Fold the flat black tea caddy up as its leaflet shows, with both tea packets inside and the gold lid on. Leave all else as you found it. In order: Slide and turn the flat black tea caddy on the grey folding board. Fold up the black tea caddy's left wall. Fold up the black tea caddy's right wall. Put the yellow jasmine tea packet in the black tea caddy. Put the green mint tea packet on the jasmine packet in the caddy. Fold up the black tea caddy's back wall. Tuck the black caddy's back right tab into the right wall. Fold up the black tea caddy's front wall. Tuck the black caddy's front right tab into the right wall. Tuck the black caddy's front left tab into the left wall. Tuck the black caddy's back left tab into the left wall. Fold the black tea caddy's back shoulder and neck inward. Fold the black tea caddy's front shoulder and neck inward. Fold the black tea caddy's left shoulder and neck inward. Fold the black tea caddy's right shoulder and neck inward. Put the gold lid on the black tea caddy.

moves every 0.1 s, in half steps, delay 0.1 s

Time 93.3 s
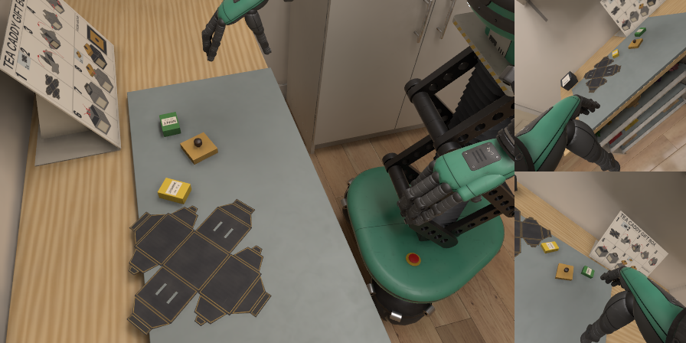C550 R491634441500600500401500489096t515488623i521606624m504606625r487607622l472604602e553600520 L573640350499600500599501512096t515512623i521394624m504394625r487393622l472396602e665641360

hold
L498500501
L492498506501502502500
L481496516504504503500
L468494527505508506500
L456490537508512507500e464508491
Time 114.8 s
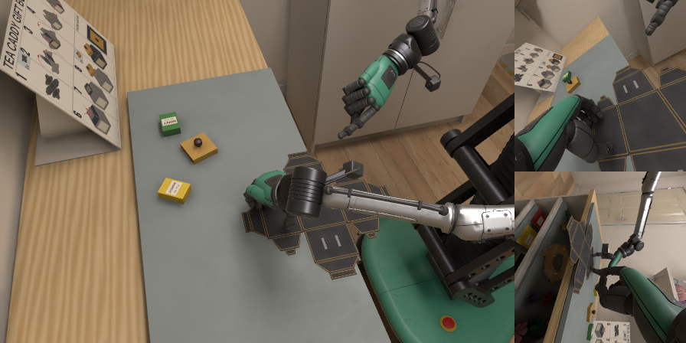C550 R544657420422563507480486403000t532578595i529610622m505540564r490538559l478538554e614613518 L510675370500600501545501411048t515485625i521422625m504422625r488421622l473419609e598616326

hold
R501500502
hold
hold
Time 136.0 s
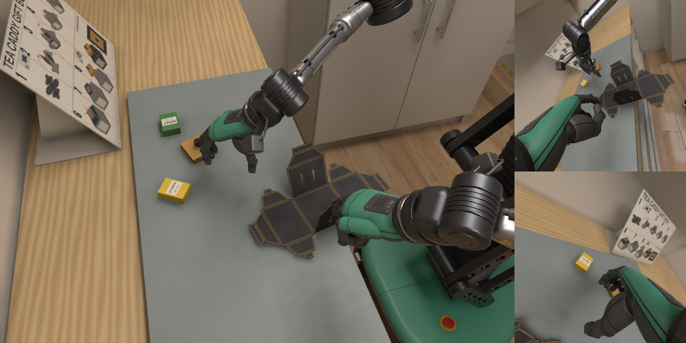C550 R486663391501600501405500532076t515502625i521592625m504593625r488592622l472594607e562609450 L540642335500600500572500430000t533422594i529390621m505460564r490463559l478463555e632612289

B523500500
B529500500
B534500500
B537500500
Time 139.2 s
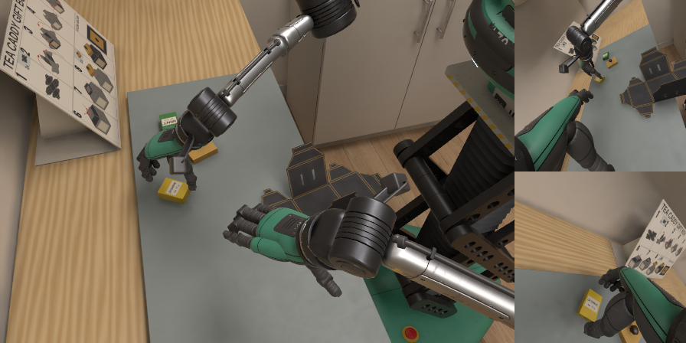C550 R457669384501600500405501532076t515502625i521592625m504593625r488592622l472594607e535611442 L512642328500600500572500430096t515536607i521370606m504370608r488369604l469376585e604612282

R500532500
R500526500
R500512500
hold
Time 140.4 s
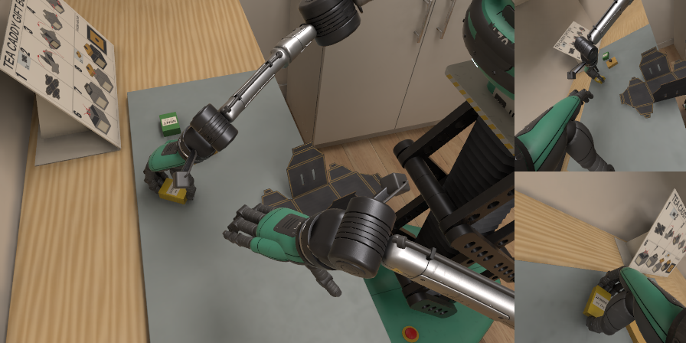C550 R457675383500600500405500532054t515510625i521579626m504580625r488579622l472580609e536612440 L512642328500600500572500430096t515536606i521370606m504370608r488369604l469376585e604612282

Rt500510499i500497499m500499499
Rt501511499i500495499m500498500r500498499
Rt500512499i500493499m500496500r500497499l500499500
Ri500492500m500495500l500497500
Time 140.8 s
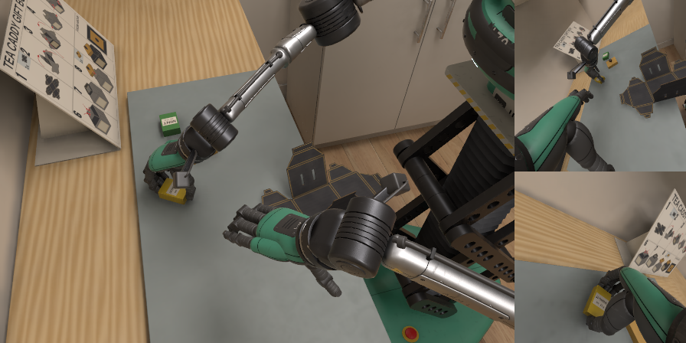C550 R457675383500600500405500532052t516513625i521579625m504580625r487578622l472578609e536612440 L512642328500600500572500430096t515536606i521370606m504370608r488369604l469376585e604612282

hold
hold
hold
hold
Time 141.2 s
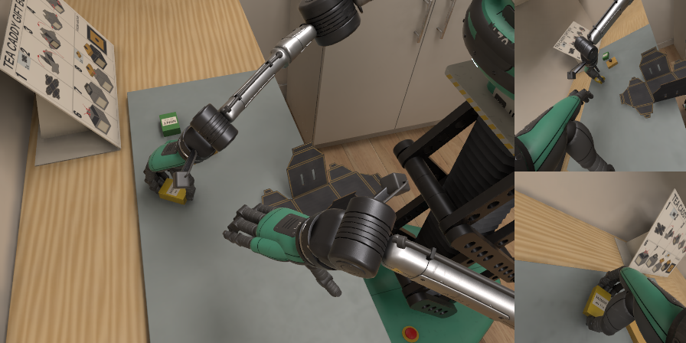C550 R457675383500600500405500532052t516512625i521578626m504579625r487577622l472575609e536612440 L512642328500600500572500430096t515536606i521370606m504370608r488369604l469376585e604612282

R503498501
R503496501
hold
R501498502
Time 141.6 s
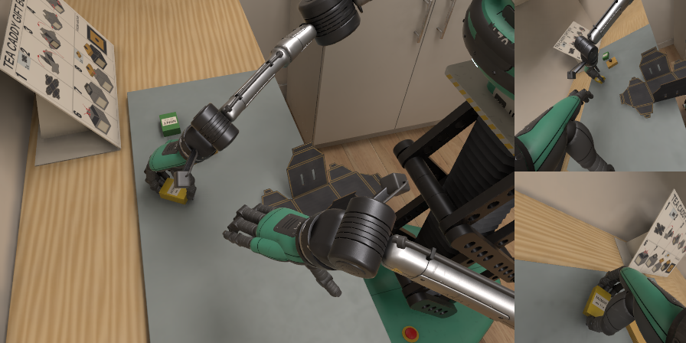C550 R457675383500600500405500532052t516512625i521578626m504578625r487577622l472575609e536612440 L512642328500600500572500430096t515536606i521370606m504370608r488369604l469376585e604612282

hold
R503494501
R511460499
R522424496
R547402492e487482542
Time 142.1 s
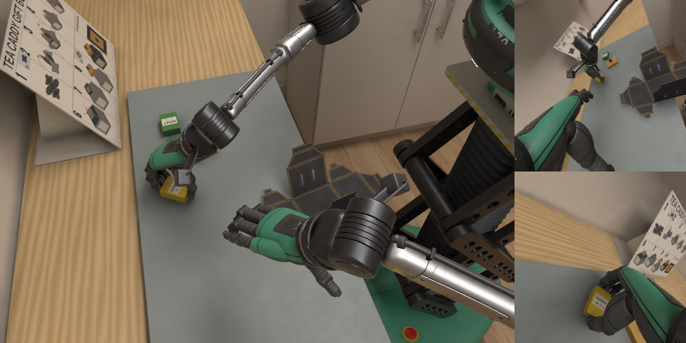C550 R459670383500600500405500532052t516512625i521578626m504578625r487577622l472575609e535612444 L512642327500600500572500430096t515536606i521370606m504370608r488369604l469376585e604612282

R574400488
R593402486500496500500t499512498
R600410482500492500500
R611426481501482497500
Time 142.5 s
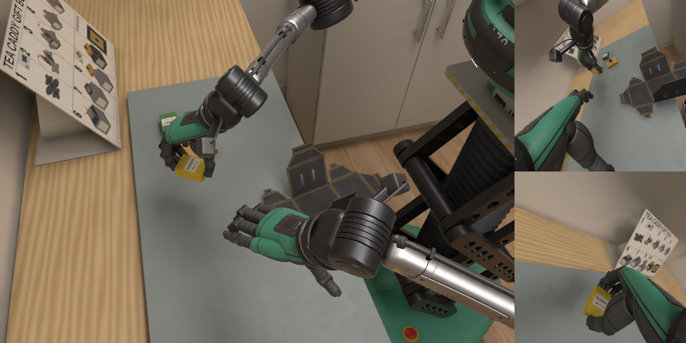C550 R474650381499600499405499531052t515512624i521578626m504578625r487577622l472575609e534610452 L512642328500600500572500430096t515536606i521370606m504370608r488369604l469376585e604612282

R621444479501470497500e503500530
R628466480501458497500e506504535
R633486480501448497500e510508535
R636500478501442497500e513514531
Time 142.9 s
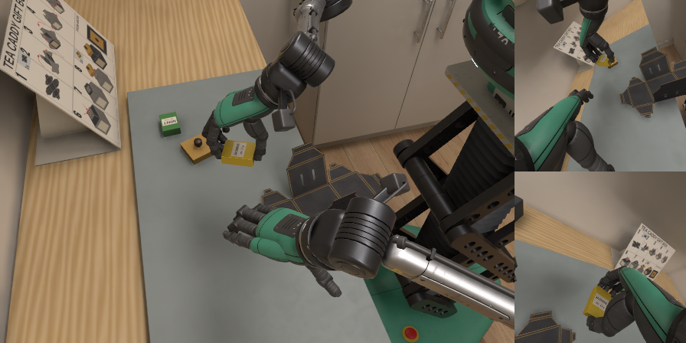C550 R498640377499600499400499508052t515512624i521578626m504578625r487577622l472575609e535611459 L512642327500600500572500430096t515536606i521370606m504370608r488369604l469376585e604612282

R634506477502440499500e513512527
R619510480501446497500e511512519
R599508483501454497500e509510514
R573506486501466497500e505508506
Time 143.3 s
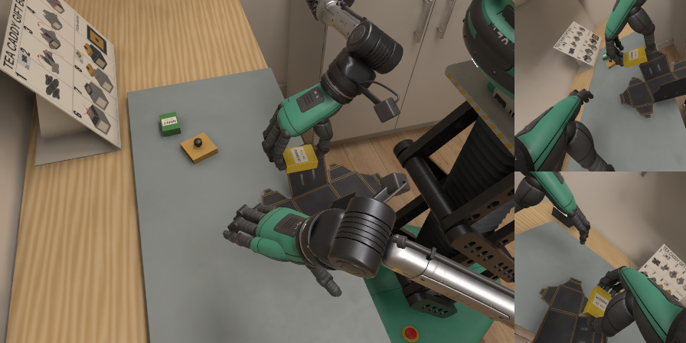C550 R523641373499600500405499470052t515512624i521578626m504578625r487577622l472575609e537613463 L512642328500600500572500430096t515536606i521370606m504370608r488369604l469376585e604612282

R549504492499478498500e504504503
R527502496499488498500
R513502498
R504500500500498500500
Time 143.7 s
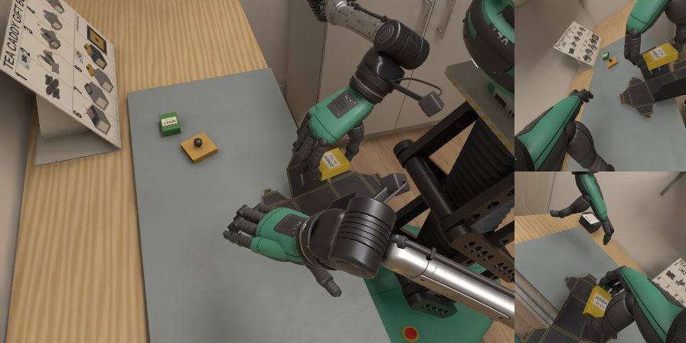C550 R532642371500600500410500457052t515512624i521578626m504578625r487577622l472575609e538614464 L512642328500600500572500430096t515536606i521370606m504370608r488369604l469376585e604612282

hold
hold
hold
R500540500 Lt500495505i500506505m500506505r500506505l502505506
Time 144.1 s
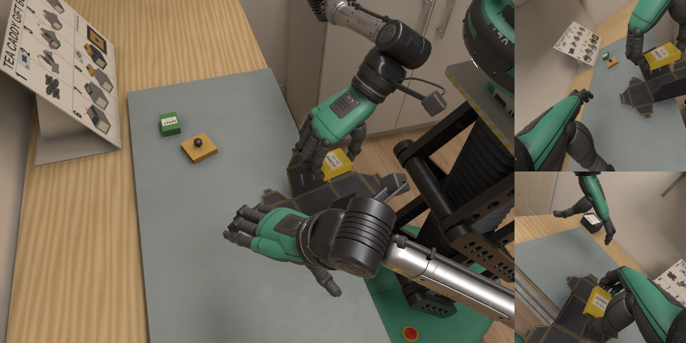C550 R532642371500600500410500456052t515512624i521578626m504578625r487577622l472575609e538614464 L512642328500600500572500430096t515536606i521370606m504370608r488369604l469376585e604612282

R502580499 Lt500489509i500512510m500511509r500511510l502510511
R502600499 Lt500488509m500512510r500512510l502511511
R500596500 Lt500490507i500512509m500512509r500512509l501511509
R500590500e520520510 Lt500494504i500512508m500512508r500514508l501511508
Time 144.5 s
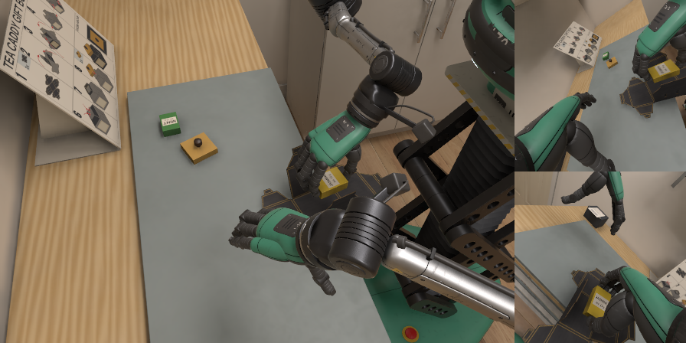C550 R532660371500600500410500456052t515512624i521578626m504578625r487577622l472575609e543620466 L512642328500600500572500430096t515525616i521382617m504382619r488382615l472388597e604612282

R503582501e517516507 Lt500496502i500512507m500513506r500513507l500510507
R502562499 Lt500497502i500513506m500513504r500513504l500509506
R502542499t500509499i500495499m500497499r501499500 Lt500495503i500513504m500512502r500511501l500508504
R500518500t500503500i500498500m500499500r500499500 Lt500493504i500510502m500510501r500512500l500507504
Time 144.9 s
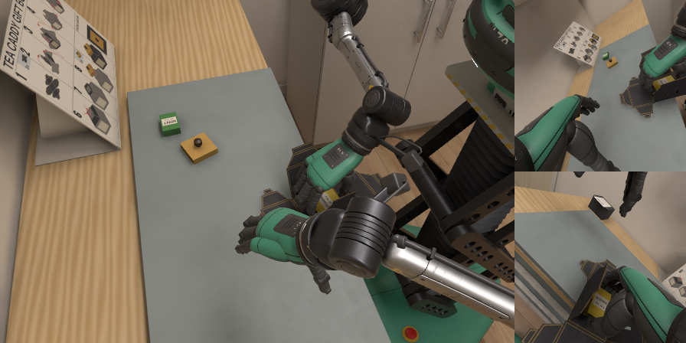C550 R533673371500600500410500456052t515512624i521578626m504578625r487577622l472575609e545623467 L512642327500600500572500430096t515519620i521398625m504398625r488398622l472400605e604612282

Rt500499500i500501500m500501500r500501500l500501500 Lt500491504i500510500m500512500r500512500l500507503
Rt500499500i500502500m500502500r500501500l500502500 Lt500488503i500510499m500512500r500513500l500501500
Rt500499500i500502500m500502500r500502500l500503500 Lt500487502i500510500m500512500r500512500l501503501
Rt500498500i500503500m500503500r500503500l500503500 Lt500490501i500511500m500512500r500512500l501507502
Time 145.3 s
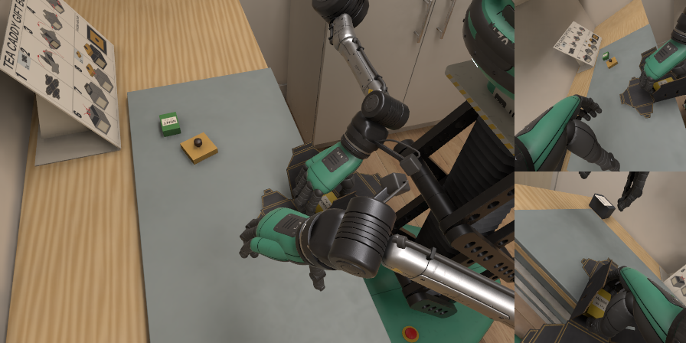C550 R533674371500600500410500456056t515510624i521580626m504580625r487579622l472577609e546623467 L512642328500600500572500430078t515505624i521412625m504413625r488414621l472405607e604612282

Rt500495500i500507500m500506500r500507500l500507500 Lt500490500i500512500m500512500r500512500l500513502
Rt500494500i500509500m500509500r500510500l501512500 Lt500488500i500511500m500507500r500505500l500516502
Rt500496500m500507500 Lt500489500i500505500m500505500r500505500l500511500
Lt500489500i500504500m500503500l500505500
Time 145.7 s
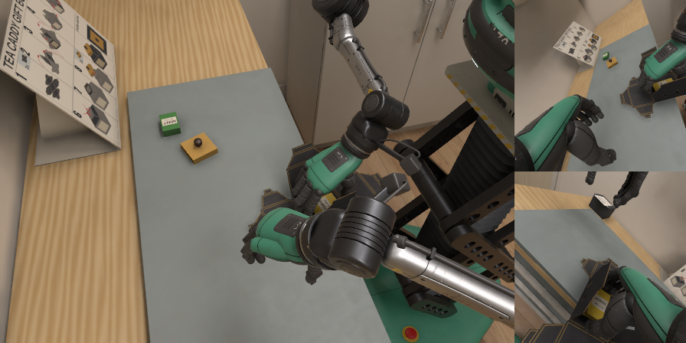C550 R533674371500600500410500456069t515504624i521589626m504588625r487588622l472589609e546623467 L512642328500600500572500430053t515492625i521425626m504424625r488424621l472422609e604612282

Rl500502499 Lt500489500l500502500
Lt500497500i500503500
Lt501486498i500509498m500505499
Lt500497500i501500500m500501500
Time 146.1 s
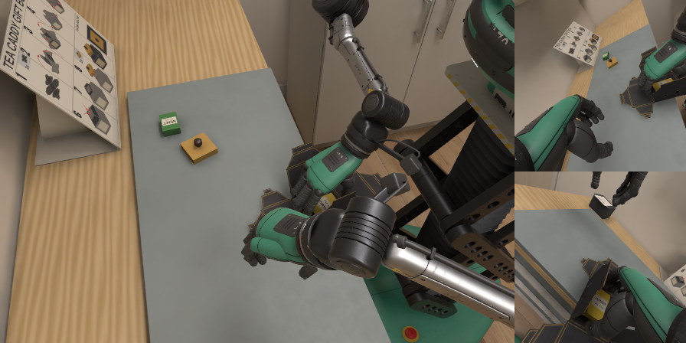C550 R533674371500600500410500456071t515504624i521589626m504589625r487589622l473588609e546623467 L512642328500600500572500430040t515482624i521429625m504427625r488426621l472424609e604612282

Lt500491499i500503500m500502500
R500492500 Lt499502501i500495501m500498501
R500448500 Lm500498500
R500400500e475472494
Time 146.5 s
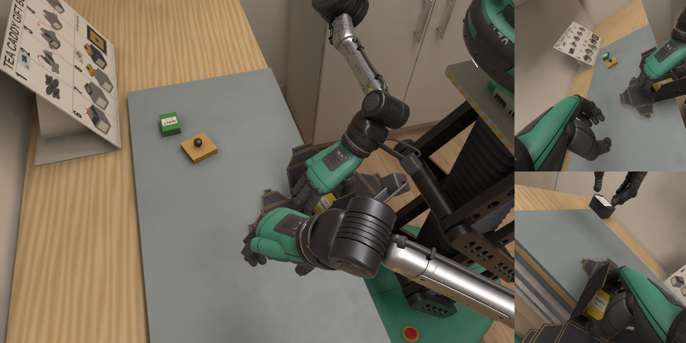C550 R533670371500600500410500456071t515504624i521589626m504589625r487589622l473588610e545622467 L512642328500600500572500430036t515478624i521428625m504427626r488426621l472424609e604612282

R497370499e467462487
R491372504t500504500i500499500m500497500r500497500l499500500e467462487
R464400526502502499500t500505500i500497500m500495500r500495500l499499500e478462513
R433432550502504499500r500496500e490460547
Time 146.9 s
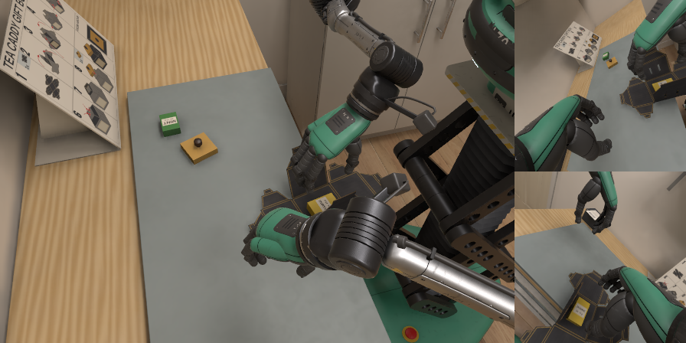C550 R530646373500600500410500457066t515507624i521588626m504587625r487587622l473586610e539615467 L512642327500600500572500430038t515479625i521427625m504426625r488426621l472424609e604612282

R407464570500506500500i500496500e504460572
R400484578500506500500t500504500i500499500e513462578
R395494580500506500500t500509500i500498500m500498500
R394494579500506500500t500500501m500499500
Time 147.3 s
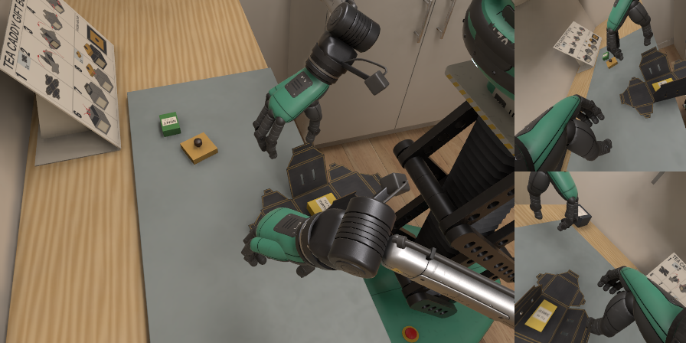C550 R510641387500600500408500460058t515512624i521585626m504584625r487585622l473583611e541607482 L512642328500600500572500430038t515479625i521427625m504426625r488426621l472424609e604612282

R394496579500506500500t500497500
R396498579500508500500m500501500
R396506579500508500500
R395518578500506500500
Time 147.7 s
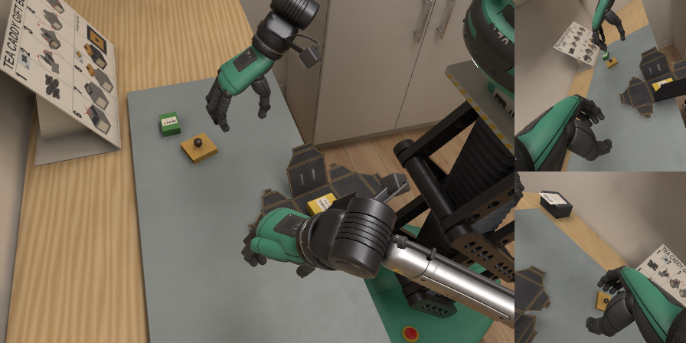C550 R488641403501600500406501465061t515509624i521585626m504584625r487585622l473583611e545602491 L512642327500600500572500430038t515479625i521427625m504426625r488426621l472424609e604612282

R399532576501506502500
R403544574499506503500e504496509
R405554571499506503500
R407556570501506502500
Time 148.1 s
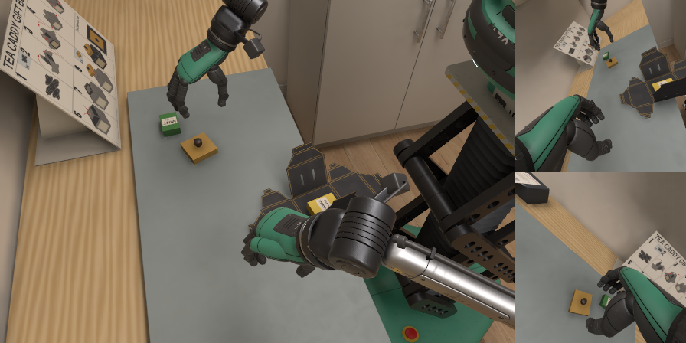C550 R468650419501600500405501468061t515509624i521584626m504584625r487585622l473583611e545601492 L512642328500600500572500430038t515479625i521427625m504426625r488426621l472424609e604612282

R419552562501506502500
R433544550
R452532534499504503500
R468522522
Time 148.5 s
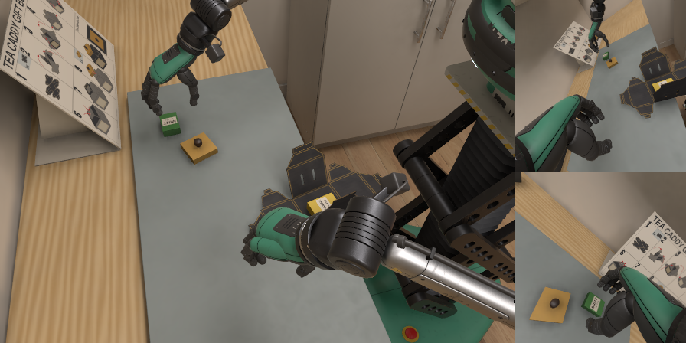C550 R454659430501600500404501472061t515509624i521584626m504584625r487585622l473583611e544603489 L512642328500600500572500430038t515479625i521427625m504426625r488426621l472424609e604612281

R483512511
R491506504
hold
hold
